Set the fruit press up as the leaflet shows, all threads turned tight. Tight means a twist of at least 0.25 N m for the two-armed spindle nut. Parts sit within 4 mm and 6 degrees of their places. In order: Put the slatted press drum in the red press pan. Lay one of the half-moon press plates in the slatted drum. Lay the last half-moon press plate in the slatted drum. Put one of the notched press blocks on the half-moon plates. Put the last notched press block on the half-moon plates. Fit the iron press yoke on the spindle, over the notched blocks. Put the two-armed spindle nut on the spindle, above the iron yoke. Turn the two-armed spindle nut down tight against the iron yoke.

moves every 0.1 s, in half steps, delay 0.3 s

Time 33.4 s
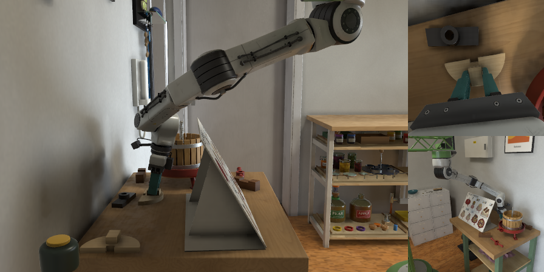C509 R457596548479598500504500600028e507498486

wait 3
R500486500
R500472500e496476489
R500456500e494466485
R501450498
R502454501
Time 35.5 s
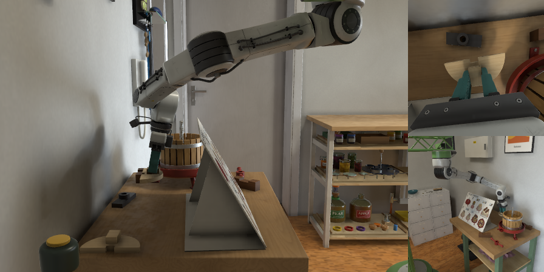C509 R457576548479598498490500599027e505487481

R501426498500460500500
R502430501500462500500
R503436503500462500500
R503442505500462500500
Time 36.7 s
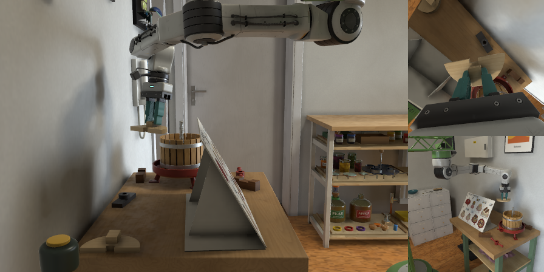C509 R459538551488598483417500556027e500467487

R508490525500462500500
R508490525500462500500
R508490525500462500500e493496531
R509490523500462500500
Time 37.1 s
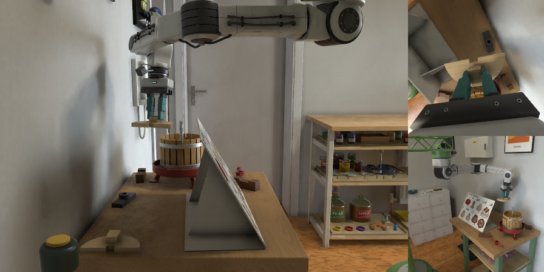C509 R460536555494598480405500531027e499467492

R508490525500462500500
R508490525500460500500
R508492525500460500500
R508492525500462500500
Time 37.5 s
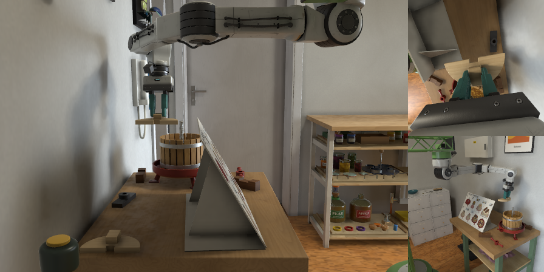C509 R462534561500598480400500502027e498467498

R510490526500462500500
R510490526500462500500e498498522
R508490525500462500500e498494522
R507490526500462500500
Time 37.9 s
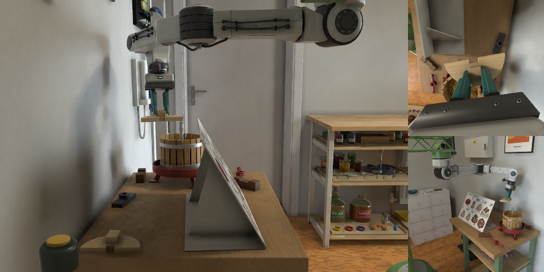C509 R464532567506598480405500470027e497468505

R507492526500462500500
R508492525500462500500
R508490525500462500500
R507488526500462500500
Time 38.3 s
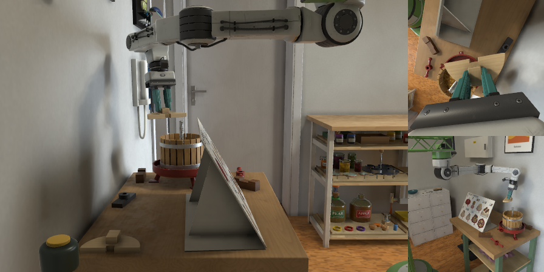C509 R466530572512598483417500444027e496468509

R509490528500462500500
R509490528500460500500
R507492526500460500500e501496511
R507494526500462500500
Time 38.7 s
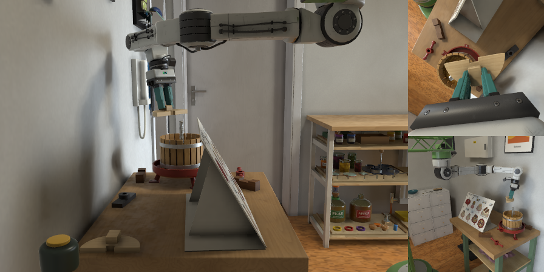C509 R467528578516598487437500423027e496469513

R506496531500462500500
R505502535501462498500
R505510538500462500500
R504516539500462500500
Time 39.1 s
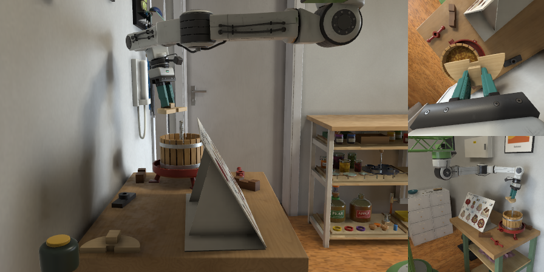C509 R468527583519598491459500409027e496469515

R504518539502464501500
R502516533502472501500
R501514524500482500500
R500508513500492500500
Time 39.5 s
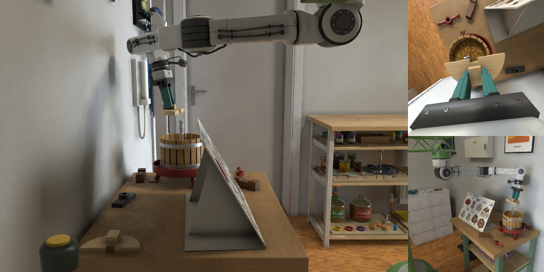C509 R469530591521598497486500401027e497472520

hold
hold
R500512500
R499528502500498500500e503508500
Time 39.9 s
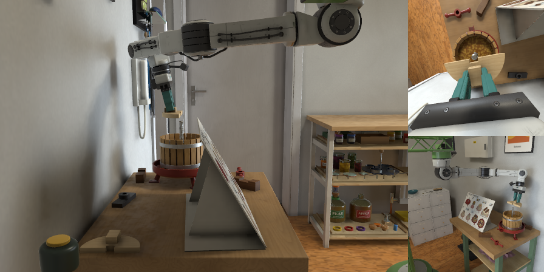C509 R469532596521598500497500400027e497474524

R499542502
R499550502
R500562500
R500564500
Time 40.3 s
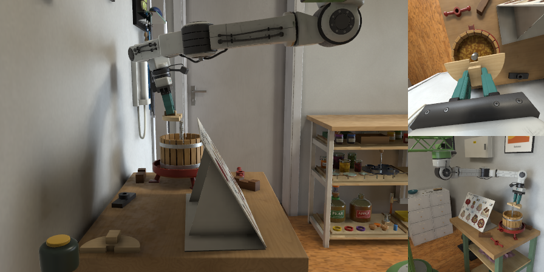C509 R469537596521598500498500400027e498476524

R501556498
R500544500
R500534500
R500534500
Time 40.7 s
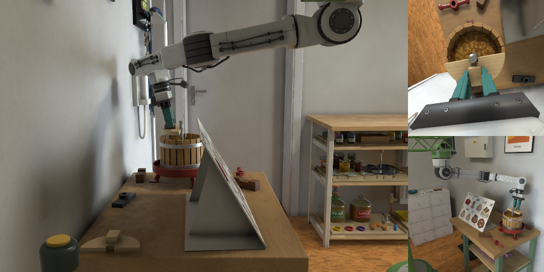C509 R469549596521598500498500400027e498482525

R500530500
R502526501e503508505
R500514500e502500501
hold
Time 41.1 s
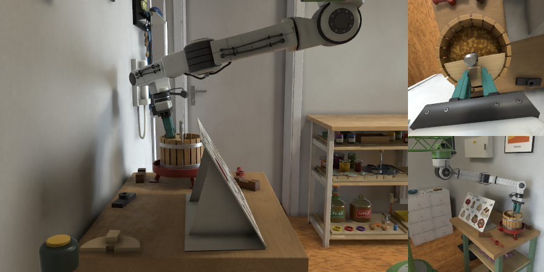C509 R469558596521598500498500400027e500487526

hold
R501500498
hold
hold
R500498500500500500514
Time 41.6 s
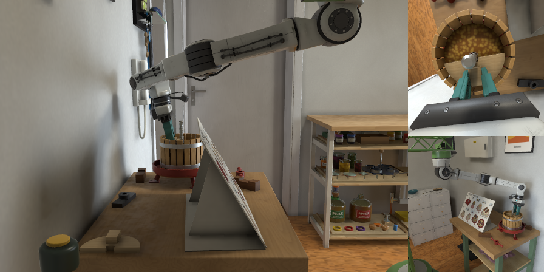C509 R469560596521598500498500400027e500488527

hold
hold
hold
hold
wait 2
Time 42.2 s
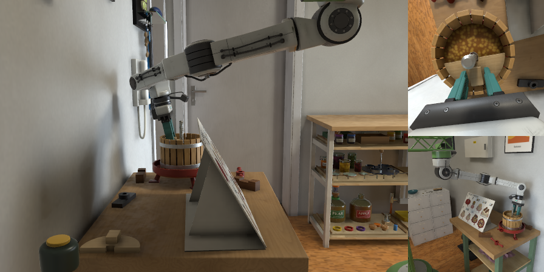C509 R469560596521598500498500400041e500488527

hold
R500484500
R500464500
R500440500500502500500
R501424498500504500512
R498412483500512503500e488448477
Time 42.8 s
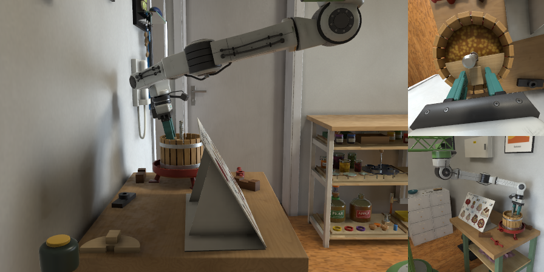C509 R469558596521598500498500400041e500487527

R495412465499520504500
R488442439498528506500
R484480418498532509500
R480512404498534512500e500492415
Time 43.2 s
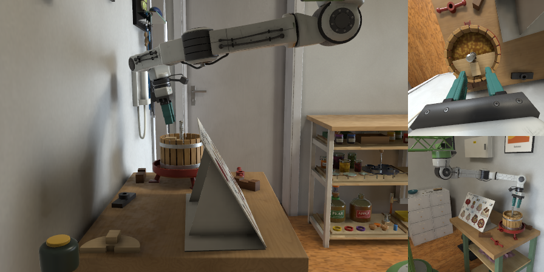C509 R469542593519598499492500400047e498479523

R480528401499534514500e504498413
R480534401499534514500e510504412
R478534400497534513500e515502412
R478536400497534513500e517502419
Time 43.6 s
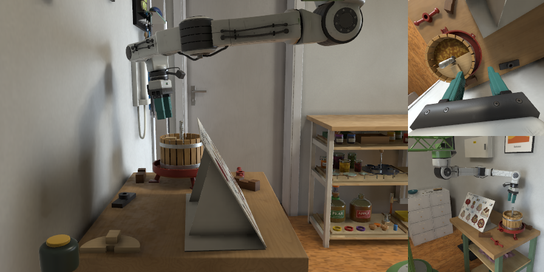C509 R465539576511599494469498405053e497474509

R478534400496534512500e522500420
R480534398494532511500
R481534400491532508500
R481534400488530506500
